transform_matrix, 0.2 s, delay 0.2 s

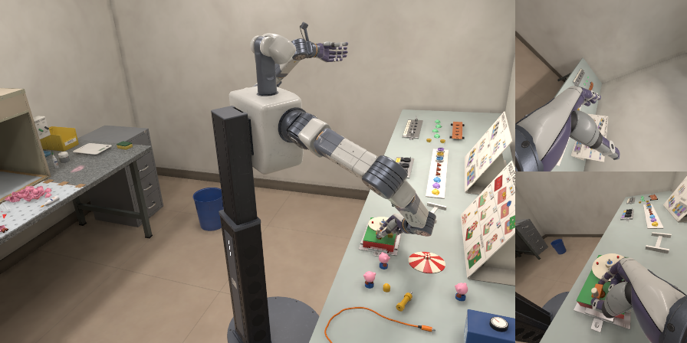R 305 -342 72, -45 54 -71, 77 64 0, 16, tips 15 25 124, 15 67 125, 7 44 67, -10 41 60, -22 40 54. L 540 184 662, 82 -57 3, -54 -76 36, 96, tips 15 12 123, 21 -106 124, 4 -106 125, -13 -107 122, -28 -104 102. Base. Camera -666 -1398 990, 38 82 -42, 89 -45 -8
right matrix: -0.456 0.766 -0.453 0.305 0.540 0.643 0.543 -0.342 0.707 0.003 -0.707 0.072; gripper: 0.016; thumb: 0.015 0.025 0.124; index: 0.015 0.067 0.125; middle: 0.007 0.044 0.067; ring: -0.010 0.041 0.060; little: -0.022 0.040 0.054
left matrix: 0.182 -0.541 0.821 0.540 0.311 -0.761 -0.570 0.184 0.933 0.359 0.030 0.662; gripper: 0.096; thumb: 0.015 0.012 0.123; index: 0.021 -0.106 0.124; middle: 0.004 -0.106 0.125; ring: -0.013 -0.107 0.122; little: -0.028 -0.104 0.102
base: 0.000 0.000 0.000

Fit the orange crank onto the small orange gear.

right matrix: -0.427 0.777 -0.462 0.308 0.536 0.629 0.563 -0.342 0.728 -0.007 -0.685 0.066; gripper: 0.001; thumb: 0.015 0.030 0.123; index: 0.016 0.062 0.124; ring: -0.010 0.042 0.059
left matrix: 0.182 -0.540 0.821 0.540 0.311 -0.761 -0.570 0.184 0.933 0.359 0.030 0.662
